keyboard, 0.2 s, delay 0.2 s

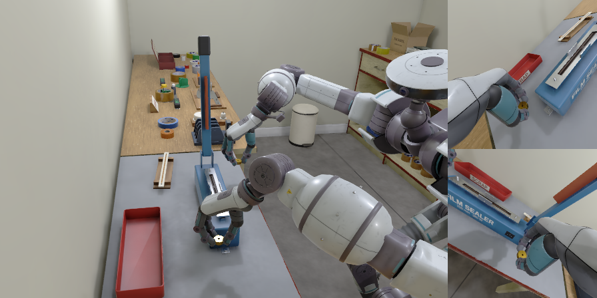R 71 621 1165, 1 100 -1, -98 0 -19, 14, tips 22 41 152, 34 76 154, 8 75 154. L 7 620 735, 0 100 1, 98 0 -20, 14, tips 22 -41 152, 34 -76 154, 9 -75 154. Base. Camera 708, 1 45 89, 100 -3 0

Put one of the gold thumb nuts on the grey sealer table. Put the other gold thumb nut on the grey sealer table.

R> f18 x14 thumb -1 -1 0 L> f18 x14 thumb 0 2 1 index 0 -1 0 middle 0 -1 1
